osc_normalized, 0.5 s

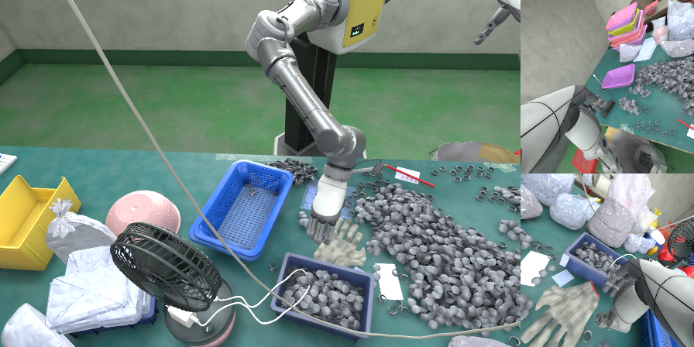R 599 -710 842, -1 0 -100, 40 -92 0, 40, tips 14 23 134, 25 79 135, 6 79 135, -11 80 131. L 621 -90 1121, 0 0 -100, -100 0 0, 104, tips 9 10 133, 25 -112 135, 6 -113 135, -11 -113 131. Camera 857 -1126 1559, -53 42 -73, 65 76 -3

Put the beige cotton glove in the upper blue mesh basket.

[0.133, 0.003, -0.146, -0.003, 0.010, 0.179, 0.22, 0.000, 0.000, 0.000, 0.000, 0.000, 0.000, 0.000, 0.000, 0.000, 0.000, 0.000, 0.000, -0.001, -0.001, 0.000, 0.000, 0.000, 0.000, -1.00, 0.000, 0.000, 0.000, 0.000, 0.000, 0.000, 0.000, 0.000, 0.000, 0.000, 0.000, 0.000]
